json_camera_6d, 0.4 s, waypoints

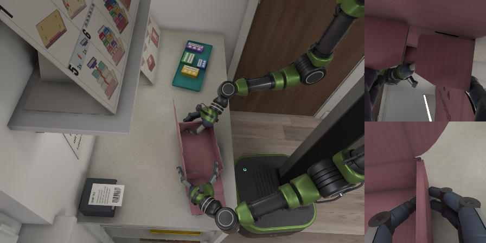R 20 28 1165, -79 44 42, -16 -82 56, 5, tips 0 -10 143, 12 12 146, -12 13 146. L 60 180 1030, -8 -68 73, -99 11 -1, 126, tips 0 72 145, 12 -72 146, -12 -71 147. Base. Camera 1823, 7 -55 -83
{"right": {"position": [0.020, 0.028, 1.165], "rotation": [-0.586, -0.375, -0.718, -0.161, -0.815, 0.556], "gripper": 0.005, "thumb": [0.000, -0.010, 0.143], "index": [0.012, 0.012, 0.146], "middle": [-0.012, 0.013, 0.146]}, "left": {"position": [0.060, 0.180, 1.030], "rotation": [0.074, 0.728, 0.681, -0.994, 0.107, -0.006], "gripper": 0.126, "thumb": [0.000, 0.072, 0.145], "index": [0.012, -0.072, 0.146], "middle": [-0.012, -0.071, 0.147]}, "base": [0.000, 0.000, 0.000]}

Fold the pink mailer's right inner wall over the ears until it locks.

{"right": {"position": [0.019, 0.034, 1.175], "rotation": [-0.600, -0.345, -0.722, -0.150, -0.838, 0.525], "gripper": 0.000, "thumb": [0.000, -0.002, 0.140], "index": [0.012, 0.008, 0.145], "middle": [-0.012, 0.007, 0.144]}, "left": {"position": [0.060, 0.182, 1.035], "rotation": [0.070, 0.729, 0.681, -0.994, 0.105, -0.010], "gripper": 0.126, "thumb": [0.000, 0.072, 0.145], "index": [0.012, -0.072, 0.146], "middle": [-0.012, -0.071, 0.147]}, "base": [0.000, 0.000, 0.000]}
